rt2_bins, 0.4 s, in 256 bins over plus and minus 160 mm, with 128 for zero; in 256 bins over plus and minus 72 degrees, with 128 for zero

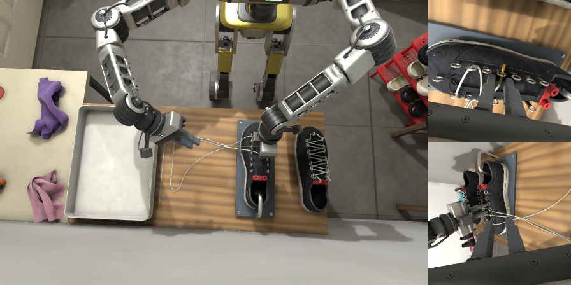R 548 -206 1078, 24 71 -67, 24 -71 -66, 20. L 547 19 954, 28 0 -96, 96 0 28, 16. Base. Camera 687 -129 1866, -18 -2 -98, -5 100 -1

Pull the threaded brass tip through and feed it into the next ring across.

0 128 128 128 128 128 128 209 127 128 133 128 128 128 218 128 128 128
